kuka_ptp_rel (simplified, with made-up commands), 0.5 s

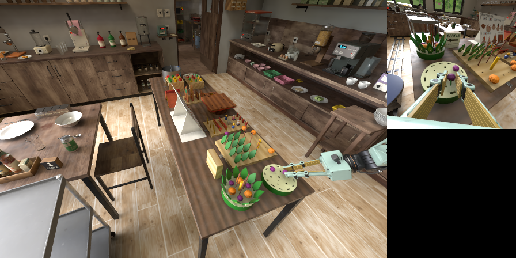R joints 8 65 87 48 77 -155, 775 143 52, -35 79 -51, 91 41 0, 26. Torso joints 153. Base. Camera 48 260 788, 62 45 -64, 59 -80 0

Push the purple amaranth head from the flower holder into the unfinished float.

PTP_REL {A1 0.02, A2 0.64, A3 -0.25, A4 0.05, A5 -0.25, A6 -0.32}
GRIP(24.3)
